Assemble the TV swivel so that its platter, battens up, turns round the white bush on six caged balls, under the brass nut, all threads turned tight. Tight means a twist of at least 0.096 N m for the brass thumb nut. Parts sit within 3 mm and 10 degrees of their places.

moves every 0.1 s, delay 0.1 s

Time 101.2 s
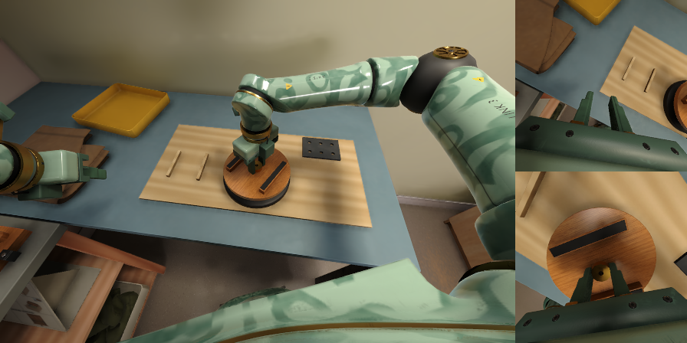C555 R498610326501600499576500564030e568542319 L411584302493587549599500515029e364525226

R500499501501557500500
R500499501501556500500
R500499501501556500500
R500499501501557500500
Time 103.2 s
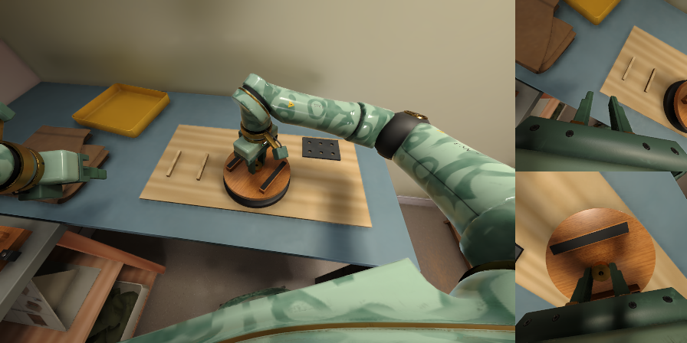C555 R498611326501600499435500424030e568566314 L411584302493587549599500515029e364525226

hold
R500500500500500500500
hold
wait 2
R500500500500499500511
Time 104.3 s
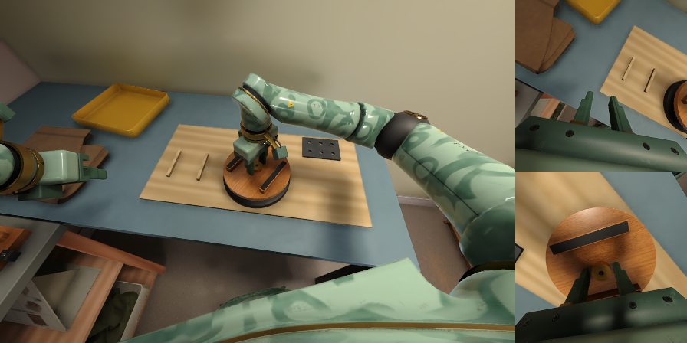C555 R498611326501600499435500424041e568566314 L411584302493587549599500515029e364525226

R501499500500456500500
R501499500500448500500
R500499500500447499500
R500499500500446500500
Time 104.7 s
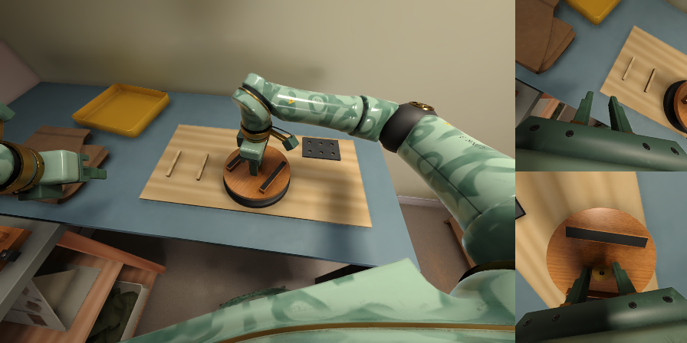C555 R498611326501600499483500401041e569561315 L411584302493587549599500515029e364525226

R500499499500446500500
R500499499500446500500
R500499500500447500500
R500499500500447500500
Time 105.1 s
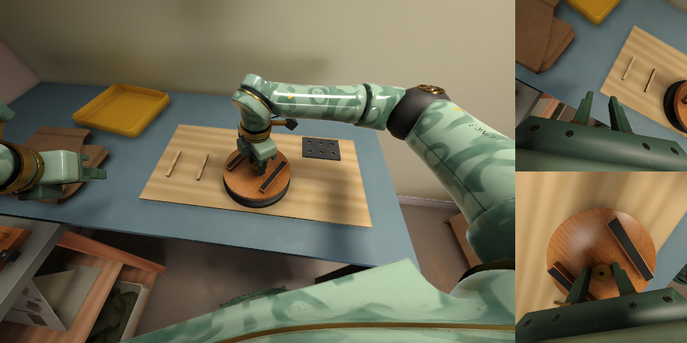C555 R498611326501600500558499419041e569554317 L411584302493587549599500515029e364525226

R500499499500446500500
R500499499500447500500
R500499499500447500500
R500499500500447500500
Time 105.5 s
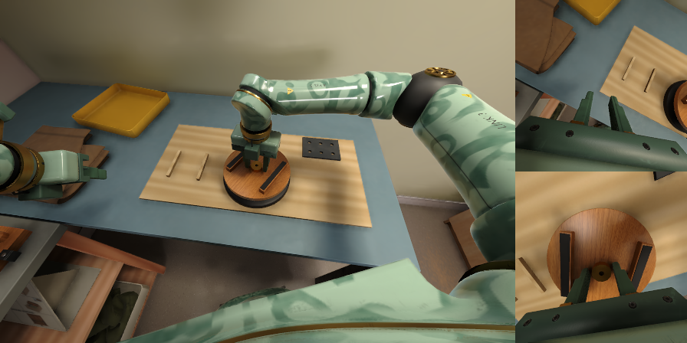C555 R498611326501600500599499483041e569548318 L411584302493587549599500515029e364525226

R500499500500446500500
R500499500500446500500
R500499499500447500500
R500499499500447500500
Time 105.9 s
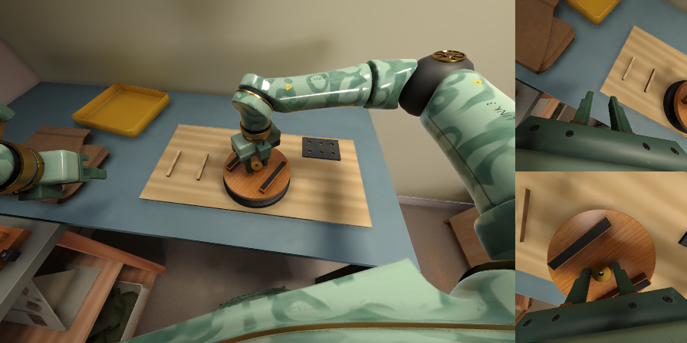C555 R498610326501600500582499558041e568542319 L411584302493587549599500515029e364525226

R501500499500446500500
R501500500500446499500
R500499500500446499500
R500499500499447500500
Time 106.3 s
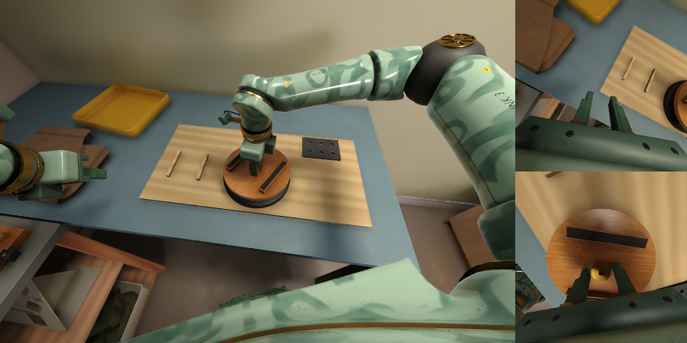C555 R498610326501600500517500599041e567537319 L411584302493587549599500515029e364525226

R500499499499447500500
R500500499500446500500
R500499499500446500500
R500499499500447500500
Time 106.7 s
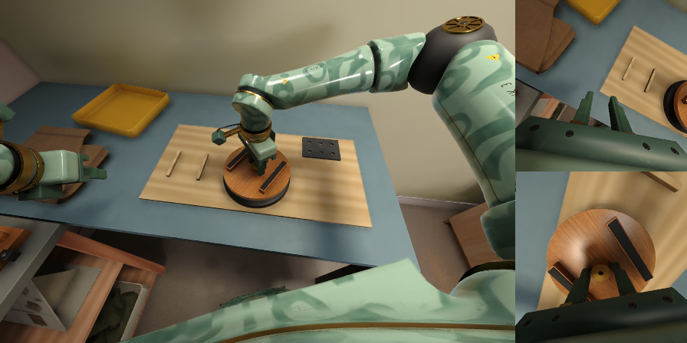C555 R498610326501600500442501582041e566533319 L411584302493587549599500515029e364525226

R500499500500447500500
R500499500500446500500
R500499500500451499500
R500500499500470499500
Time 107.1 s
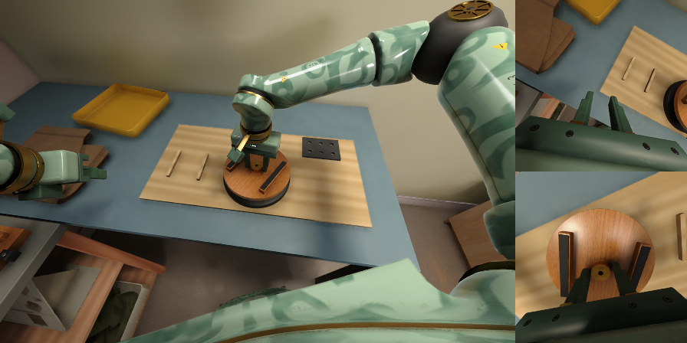C555 R498610326500600500401500517041e565529319 L411584302493587549599500515029e364525226

hold
hold
R501499500500501500486
hold
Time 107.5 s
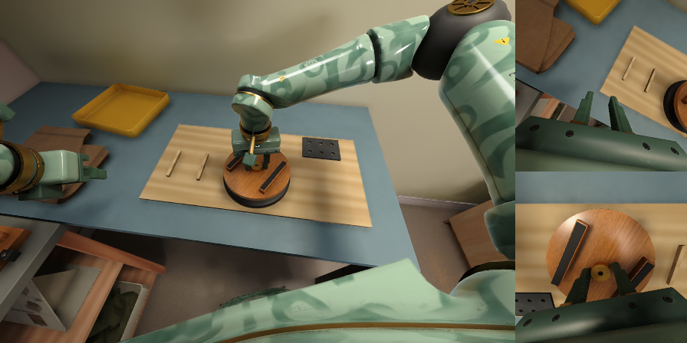C555 R498610326501600500400501490041e564527319 L411584302493587549599500515029e364525226

hold
R500499500500507500500
R500499500500518501500
R500499500500525501500
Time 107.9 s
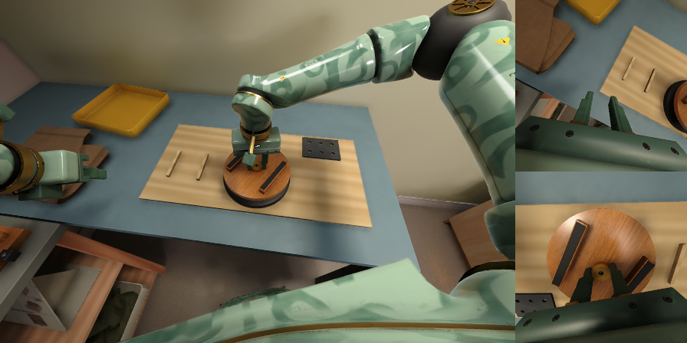C555 R498610326501600500400501494030e564528319 L411584302493587549599500515029e364525226

R500499500500528500500
R500499500500528501500
R500499500500528501500
R500499500500528500500e504507500
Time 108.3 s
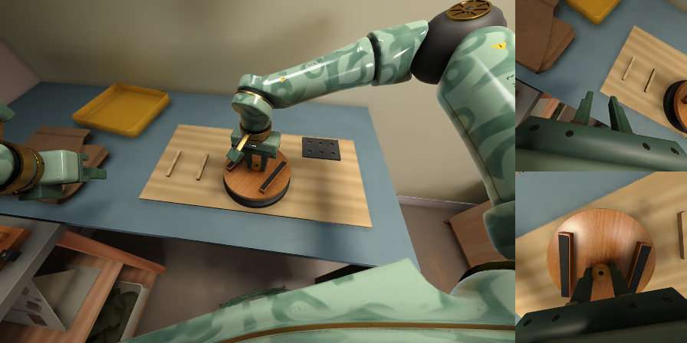C555 R498610326501600500406501533030e564529319 L411584302493587549599500515029e364525226

R500499500500528501500
R500499500500528501500
R500499500501527500500
R500499500501527500500
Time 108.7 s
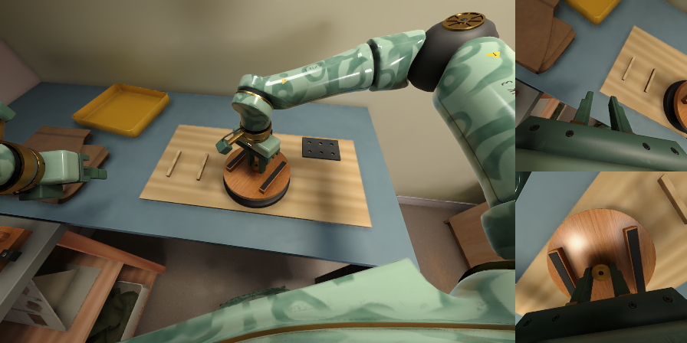C555 R498611326501600499427501568030e565532319 L411584302493587549599500515029e364525226

R500499500501528501500
R500499500501528501500
R500499500501528501500
R500499500501528501500
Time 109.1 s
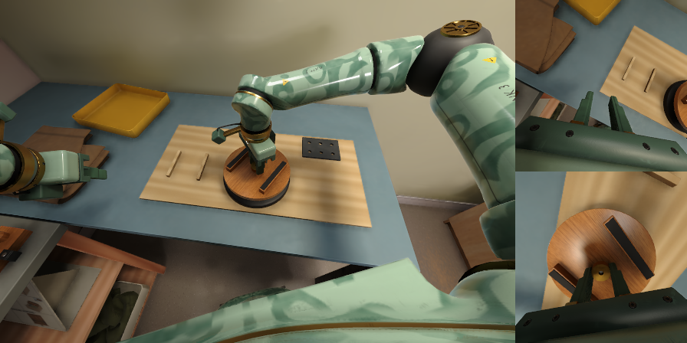C555 R498611326501600499460501592030e566534319 L411584302493587549599500515029e364525226

R500499500501527501500
R500499500501527500500
R500499500501528500500
R500499500501528501500
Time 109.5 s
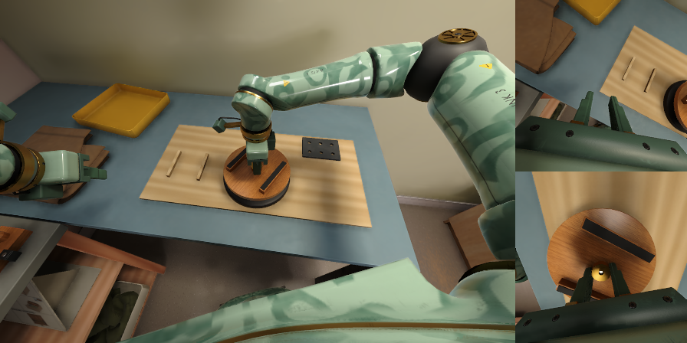C555 R498611326501600499499501600030e567537319 L411584302493587549599500515029e364525226

R500499500501528500500
R500499500501527500500
R500499500501527500500
R500499500501528500500
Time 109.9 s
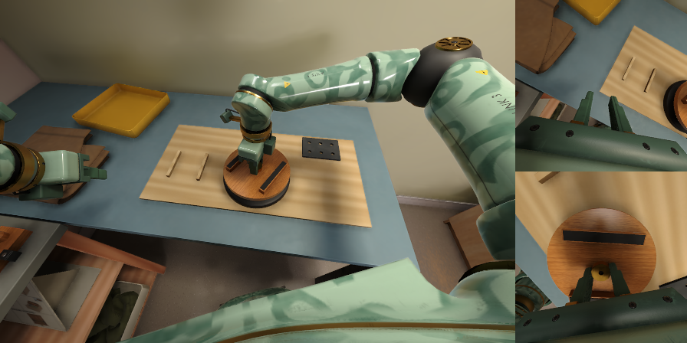C555 R498611326501600499539501592030e567539319 L411584302493587549599500515029e364525226

R500499500501528500500
R500498500501528500500
R500498500501528500500
R500498500501527500500
